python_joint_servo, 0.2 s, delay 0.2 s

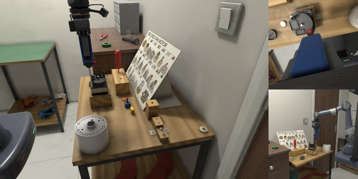R joints -32 18 84 0 78 29, 403 219 268, 0 0 -100, 6 -100 0, 42. Torso joints 476. Base. Camera 435 -463 468, 20 85 -50, 97 -23 -1
arm.servo_j([-0.566, 0.307, 1.463, 0.002, 1.366, 0.504])
arm.gripper.move(0.042)
torso.move(0.476)
base.move(0.000, 0.000, 0.000)

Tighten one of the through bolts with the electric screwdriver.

arm.servo_j([-0.565, 0.312, 1.478, 0.003, 1.346, 0.507])
arm.gripper.move(0.032)
